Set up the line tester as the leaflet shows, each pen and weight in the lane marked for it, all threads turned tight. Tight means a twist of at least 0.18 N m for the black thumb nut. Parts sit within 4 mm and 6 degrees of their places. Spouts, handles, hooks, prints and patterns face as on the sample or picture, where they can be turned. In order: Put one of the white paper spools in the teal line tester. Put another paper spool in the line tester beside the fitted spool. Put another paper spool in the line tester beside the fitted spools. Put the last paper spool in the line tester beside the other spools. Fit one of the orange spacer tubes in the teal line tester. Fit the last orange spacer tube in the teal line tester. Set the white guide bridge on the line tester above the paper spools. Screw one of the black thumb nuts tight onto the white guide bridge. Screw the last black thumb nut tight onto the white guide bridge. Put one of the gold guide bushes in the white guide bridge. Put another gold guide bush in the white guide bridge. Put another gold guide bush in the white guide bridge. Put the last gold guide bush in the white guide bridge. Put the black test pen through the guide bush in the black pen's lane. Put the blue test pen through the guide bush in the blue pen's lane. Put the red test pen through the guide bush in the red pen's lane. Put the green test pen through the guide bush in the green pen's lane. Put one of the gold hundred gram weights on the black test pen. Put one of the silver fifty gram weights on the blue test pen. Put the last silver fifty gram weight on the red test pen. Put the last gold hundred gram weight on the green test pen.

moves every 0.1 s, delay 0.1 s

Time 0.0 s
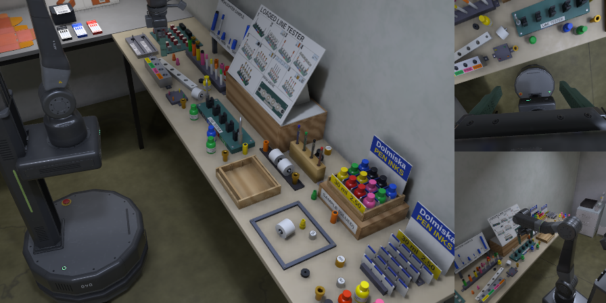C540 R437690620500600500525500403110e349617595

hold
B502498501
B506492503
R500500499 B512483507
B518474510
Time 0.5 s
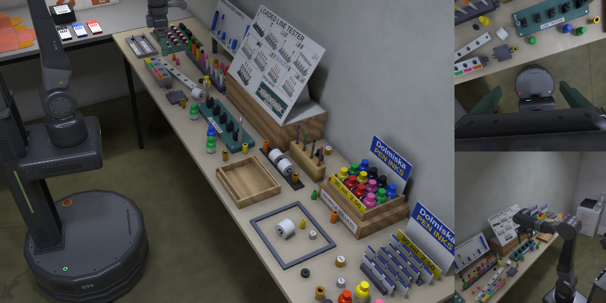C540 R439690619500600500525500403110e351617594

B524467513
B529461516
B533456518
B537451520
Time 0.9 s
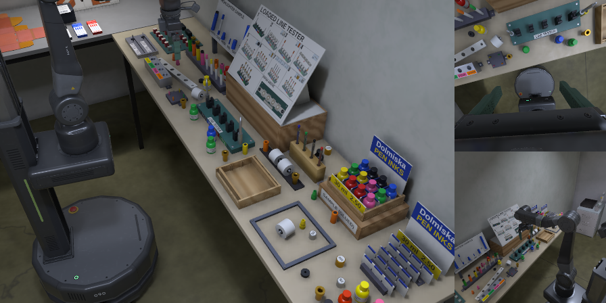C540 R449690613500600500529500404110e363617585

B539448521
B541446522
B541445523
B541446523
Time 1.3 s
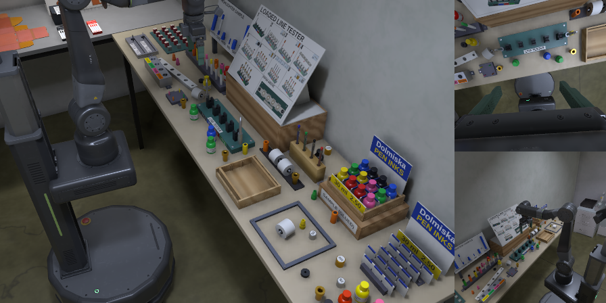C540 R472690602500600500535500406110e385617570

R500500500 B539448522
B537451520
B533455518
B529460516
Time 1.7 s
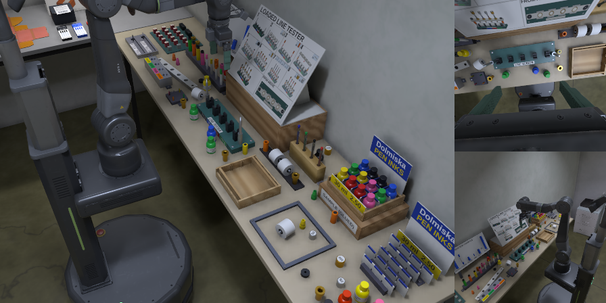C540 R493690595500600500541500409110e408617556

B524467513
B519474510
B513482507
B507491504
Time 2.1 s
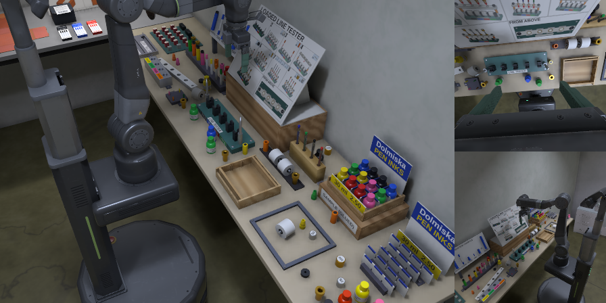C540 R506690590500600500544500410110e424617548

hold
hold
hold
hold
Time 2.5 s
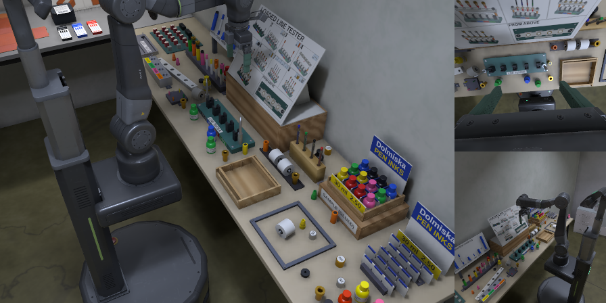C540 R506690590500600500545500411110e426617547

hold
R497496504500500500460
R493495511500500500460
R485502522501499499460
R479512532501498499500
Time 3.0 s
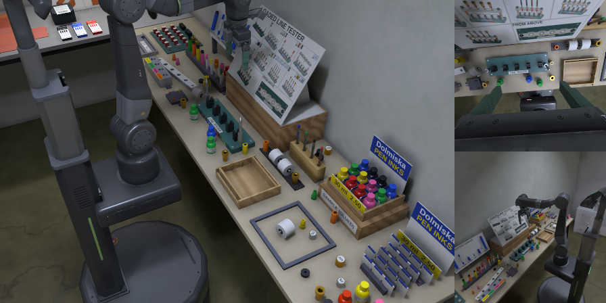C540 R504689594500600500545500411110e426617547

R475520539501496499500
R473525543501494498460
R472527544502493497475
R472527544503492497500
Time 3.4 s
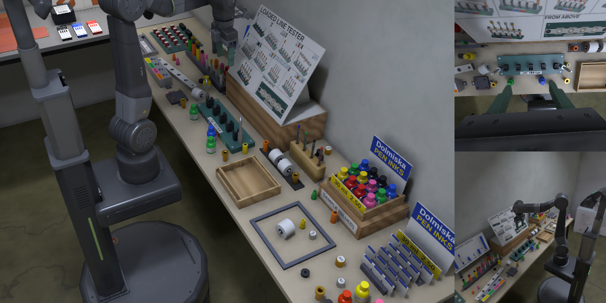C540 R495697608502600501550499413070e425617549

R473528543503491497500
R473529544503491497500
R473530543503492498500
R474532542503492498500
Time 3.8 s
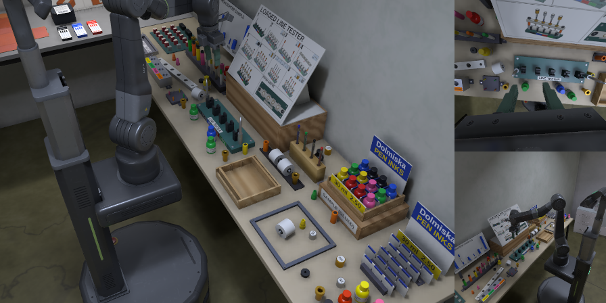C540 R482711630507600505561500421047e426618556

R476535540503492497500
R477537538503492497500
R478541535503492498500
R481544531503493498500
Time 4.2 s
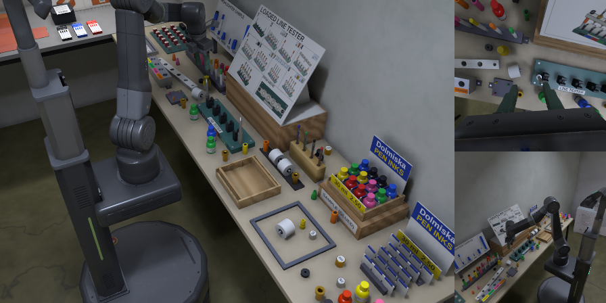C540 R473724645510599509569499428047e427620569

R485546523503495498500
R490544516502496499500
R495535508
R499523503
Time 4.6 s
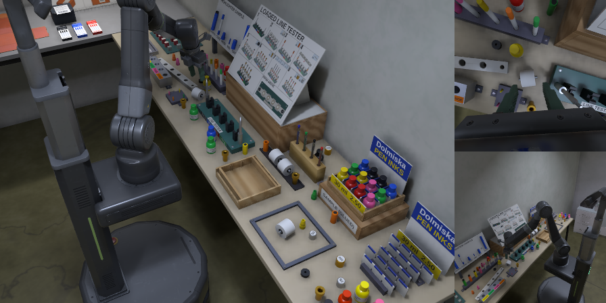C540 R465745656512599512575499434047e428626585

R500511500
hold
hold
hold
hold
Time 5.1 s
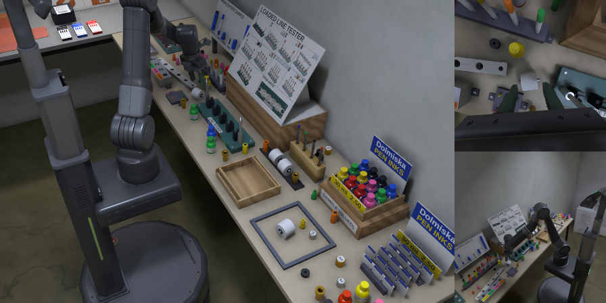C540 R465750657511599513575500434047e429628589

hold
R500499498
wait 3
R499506499501498500500
R498514499501497500500
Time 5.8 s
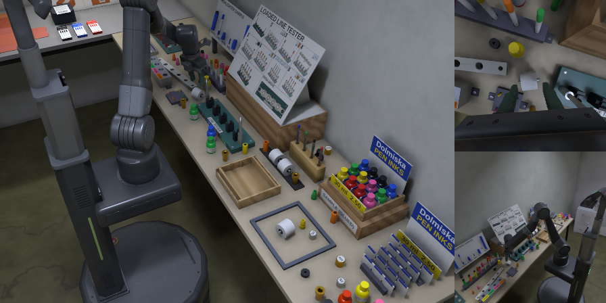C540 R465750657511598513575500434047e429628589

R498520499500497500500
R499521500500498500500
R499518499
R500513499
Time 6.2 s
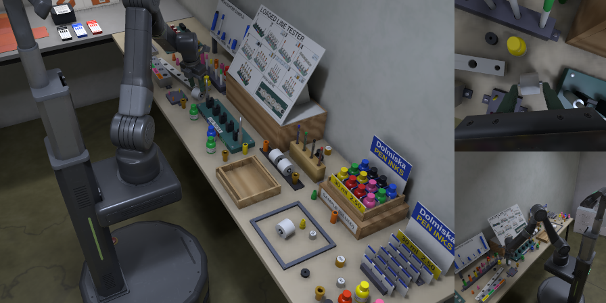C540 R465758657511598514578500437047e430631594

R500506499
R500501499
hold
hold
R500500499500499500497
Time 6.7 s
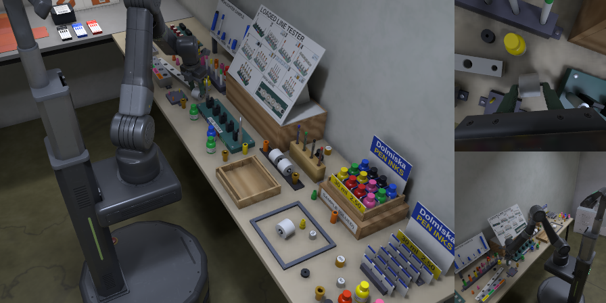C540 R465761657511598514578500437047e430632596

hold
hold
R500499499500501500497
hold
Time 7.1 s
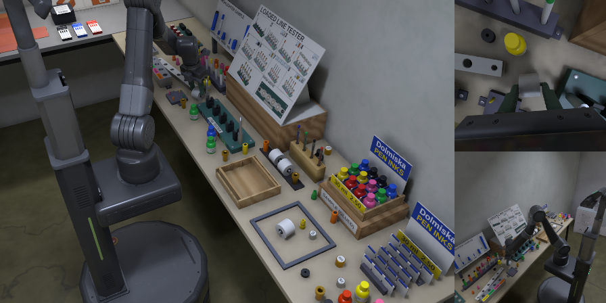C540 R465761657511598514578500438044e431632597

R500499499500500500497
hold
R500499499500500500497
hold
R500499499501500500497
R500498499
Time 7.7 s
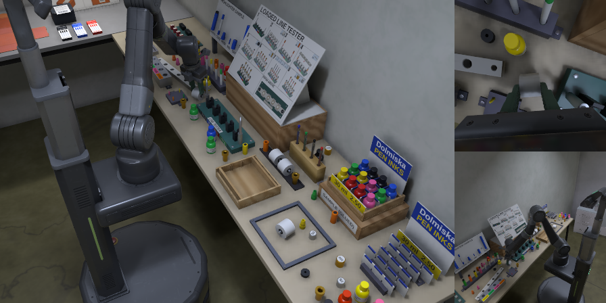C540 R465761657511599513578500437038e431632597

R500491499500500500497
R500481499
R501466498
R501453496501501500500
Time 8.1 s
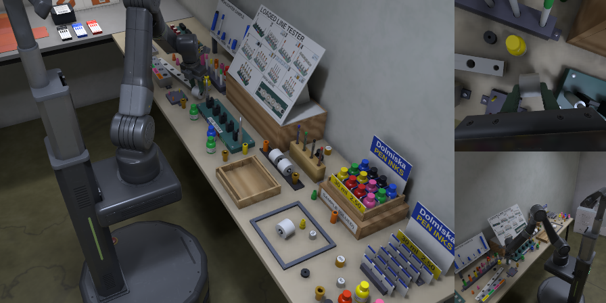C540 R465757657511598514578500437037e430631594

R503445493501504499500
R505442490501507499500
R508443485501510498500
R511447479502512498500
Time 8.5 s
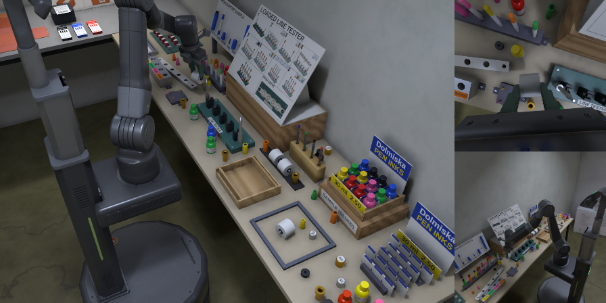C540 R466736654512598514574501433037e427623578

R516458470502512498500
R520470462501512498500
R523488457501512498500
R523505457501511498500
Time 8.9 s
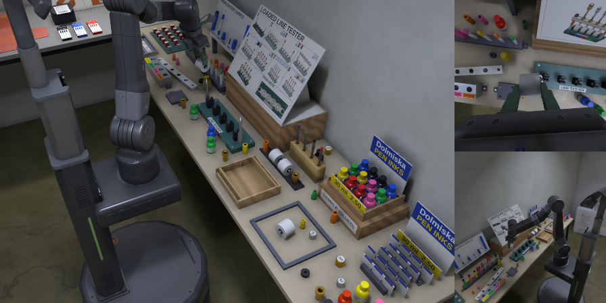C540 R472717642518597514561500421037e424618561

R519525464501510498500
R514540474500509498500
R508548485500507499500
R504548493
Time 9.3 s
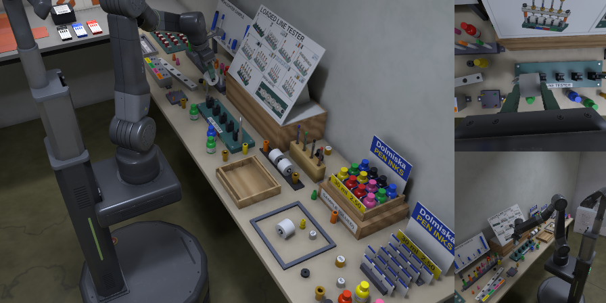C540 R481726627522597513548500412037e425618557

R501537498500501500500
R500524499
R499511499
hold
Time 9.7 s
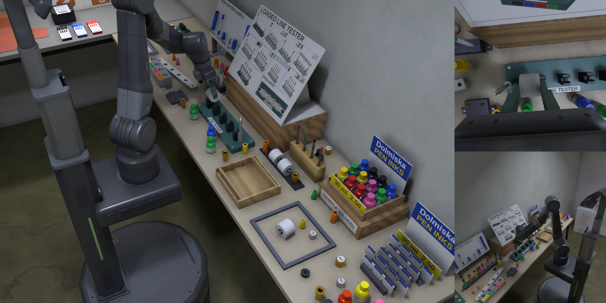C540 R482743626523597512545500411037e430620567

hold
hold
R500501499500501500500
R500503499
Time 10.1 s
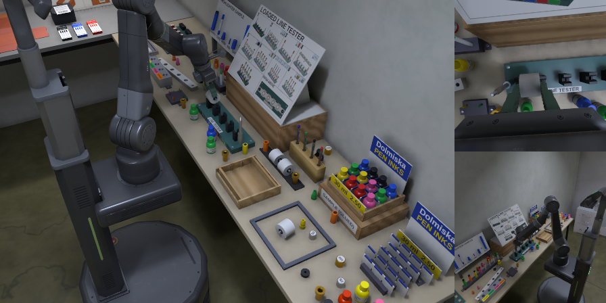C540 R482743626523597512546500411037e430620568

R500504499500501499500
R500504500
R499504500
R500504499
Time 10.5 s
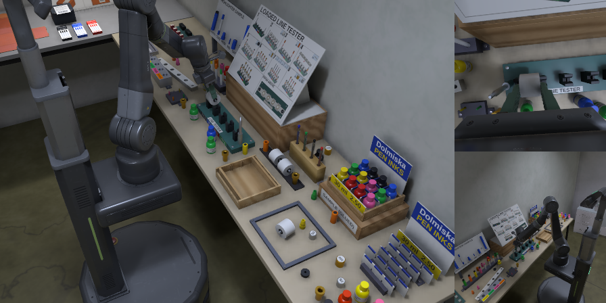C540 R482745626524596511544500410037e430621569

R500505499
R500505499
R500505500
R500504499
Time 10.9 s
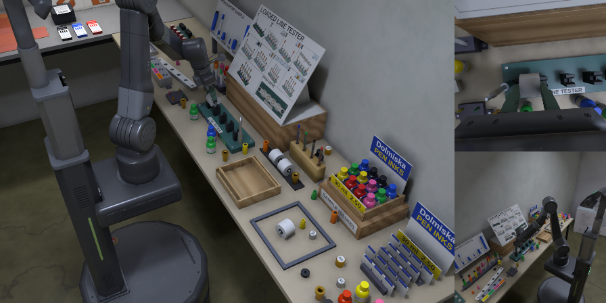C540 R482748626524596511544500410037e431621571

R500504499
R500504499
R500505499
R500505499
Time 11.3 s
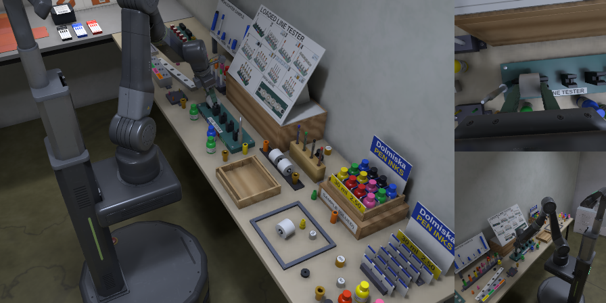C540 R482750626524596511544500410037e432622573

R500504499
R499504499
R499505499
R500505500
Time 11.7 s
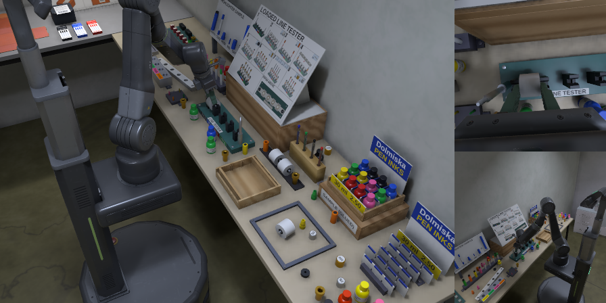C540 R481752625524596511544500410037e433623575

R501503500
hold
hold
R500499499
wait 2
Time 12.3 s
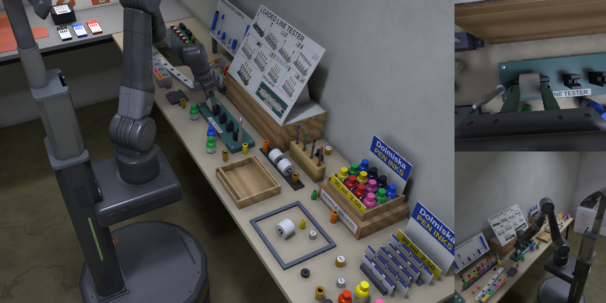C540 R481753626524597511544500410037e433623576

hold
R500500500500500500509
hold
hold
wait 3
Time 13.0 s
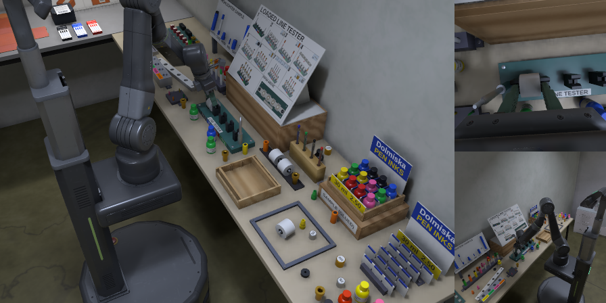C540 R481753626524597511544500410046e433623576

R500496498
R501488497
R507480491
R517477478
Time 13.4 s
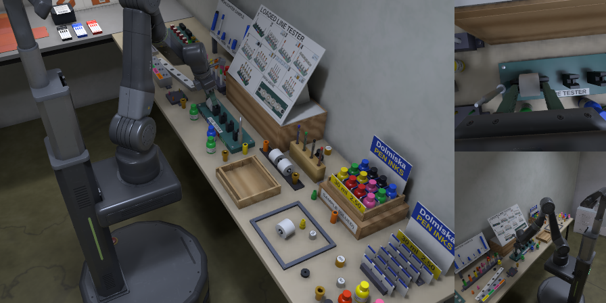C540 R482751625524596511544500410046e432622574

R527480465
R534487456500500501500
R538494452499500502500
R540499451
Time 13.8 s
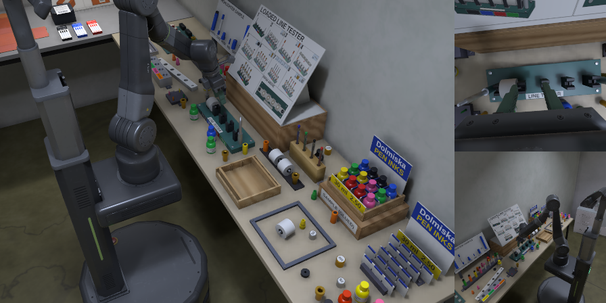C540 R492743612523597512544500410046e432619563

R540501451498500501500
R540502450498500502500
R540503450
R540503450499501502500
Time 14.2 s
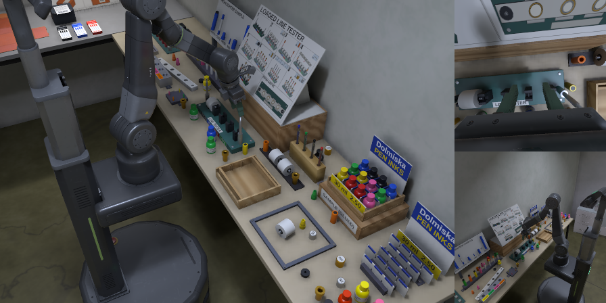C540 R509743591520597510545500411046e439620558

R540502450498500502500
R540503450
R540504451498500501500
R538505453
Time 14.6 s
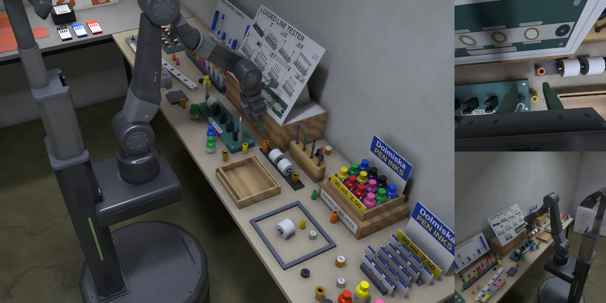C540 R526744570517598509545501411046e451622555

R532508460
R522510472
R512510485
R504505494
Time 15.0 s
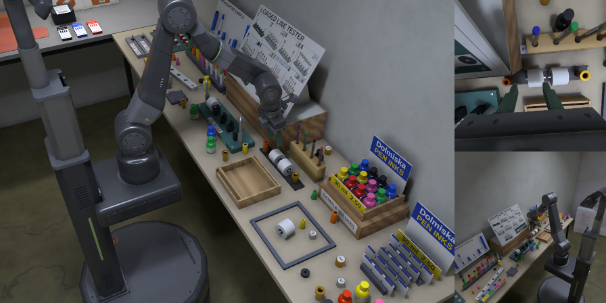C540 R540748554516598508545500411046e463626551

hold
R499499500500500500500
hold
hold
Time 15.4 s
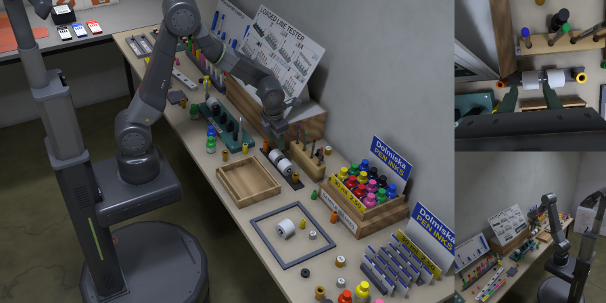C540 R541749552516598508545500411046e465627550

hold
hold
R498500501
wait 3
R500506500
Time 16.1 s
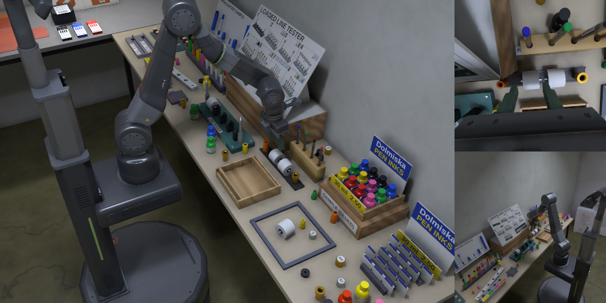C540 R541749552516598508545500411046e465627550

R500513499
R500519499
R499521499499500501500
R499518500
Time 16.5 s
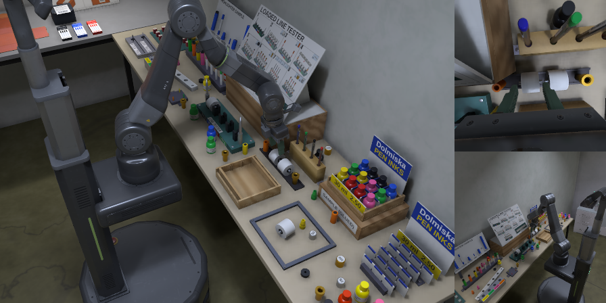C540 R541755552516598508545500411046e468629551

R499512500
R499506500
hold
hold
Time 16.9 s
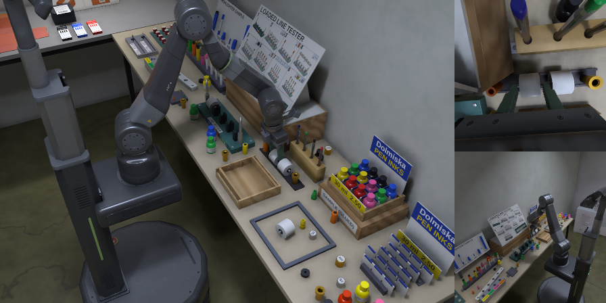C540 R541760552515599507545500411046e473631552

hold
R499499500500500499497
hold
hold
R499499500500500500497
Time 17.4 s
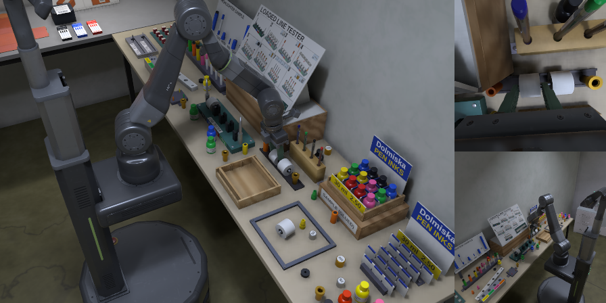C540 R541760552516598507545499411043e472631552

hold
R499499500500500500497
hold
R499499500500500500497
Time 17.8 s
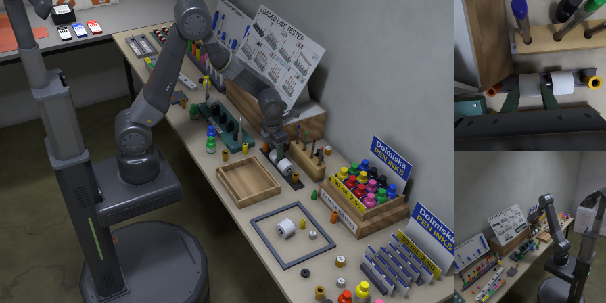C540 R541760552516599507545500411038e472631552

hold
R499499500500500500497
R499495500
R499486500500500500497
R499473500
R498458500
R497447500
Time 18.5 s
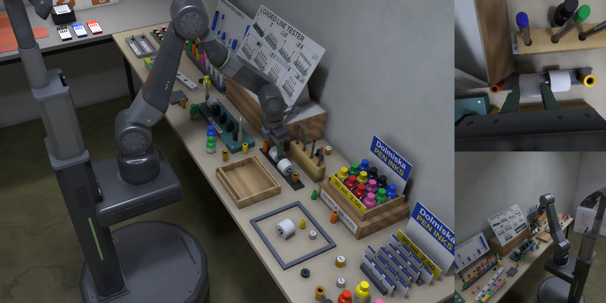C540 R541755552515599507545500411037e469629551

R496441501
R493441503501500499500
R490444504
R484456506501500499500
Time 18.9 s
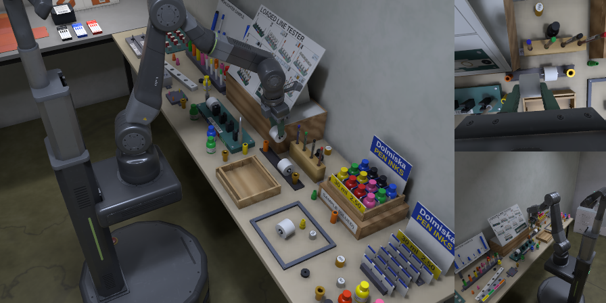C540 R540734552516598507545500410037e453622548

R478473510
R470489518500500499500
R464500529500500498500
R461507539501500498500
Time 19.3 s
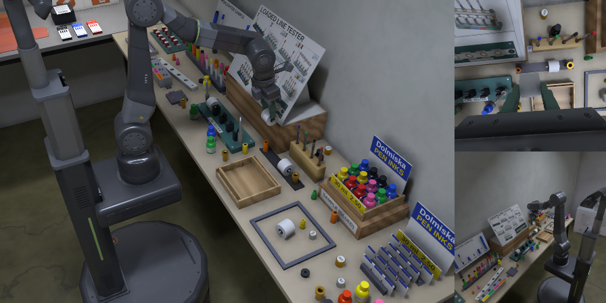C540 R531718557517598508545500410037e438618546

R461509544
R463509547501500499500
R464510548502500499500
R465510549502500499500
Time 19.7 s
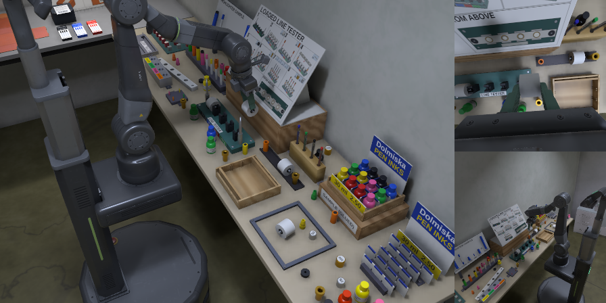C540 R514721575520598509544499410037e427617546

R465511549501500498500
R466515549
R467519547502499499500
R471526543
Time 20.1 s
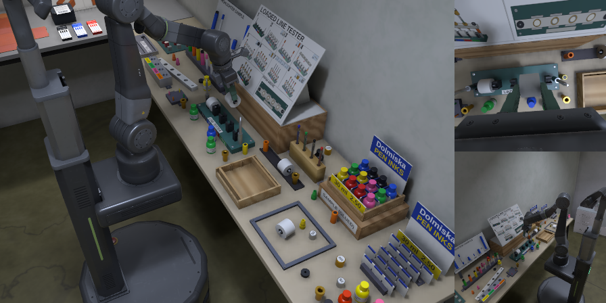C540 R499726596523597510544499410037e424617547

R475533535501500500500
R483533525
R492527513501500500500
R497518504
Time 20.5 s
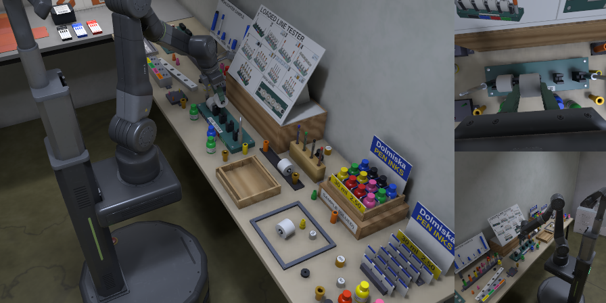C540 R489739611523597511544499410037e429618558

hold
hold
hold
hold
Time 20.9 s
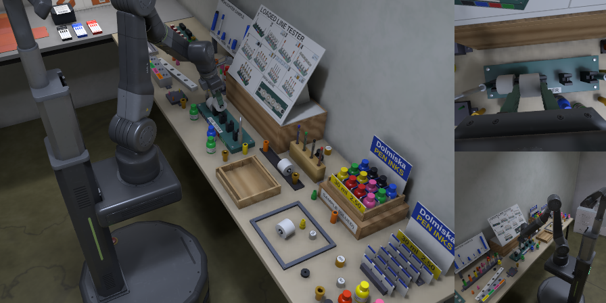C540 R488744612523597512545500410037e431619562

R500500500
R501500499
hold
hold
hold
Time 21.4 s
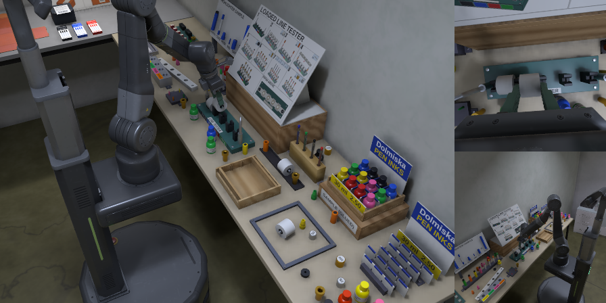C540 R489744612523597512545500410037e431619562

R500501500
R500503500
R500505499
R499505499
R499505499
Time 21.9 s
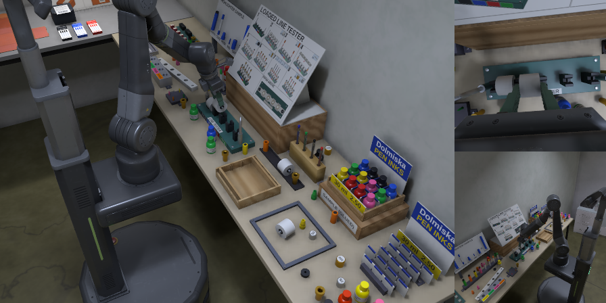C540 R489745612523597512545500410037e431619563

R500505500
R501505500
R500505499
R500505499
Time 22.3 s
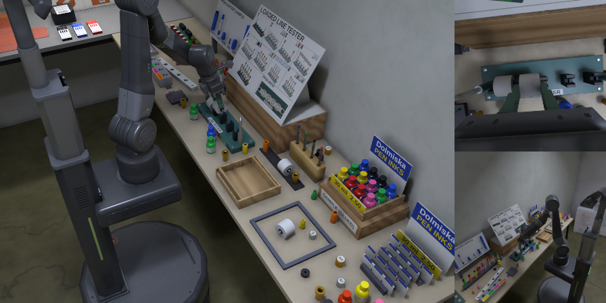C540 R489748612523597512544500410037e433620565

R500505499
R500505499
R499505499
R499505500
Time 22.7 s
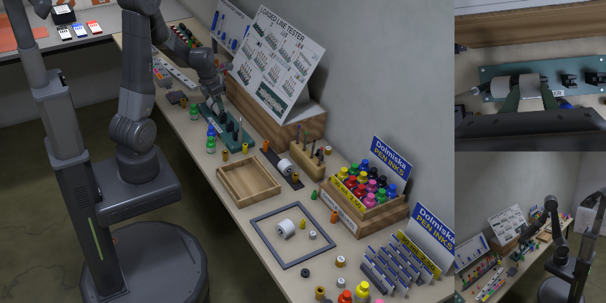C540 R489750612523597512545500410037e434621567

R500505500
R500505499
R501506500
R501504500
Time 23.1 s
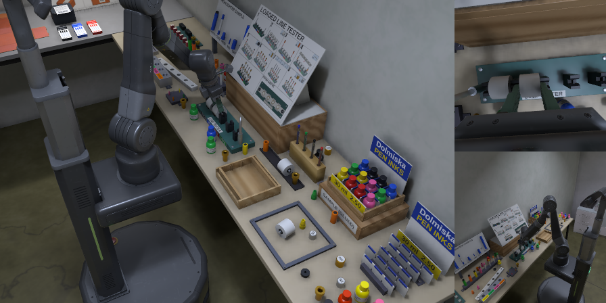C540 R488752612523597512545500410037e435621569

hold
hold
R500500499
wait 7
R500500499500500500509
hold
hold
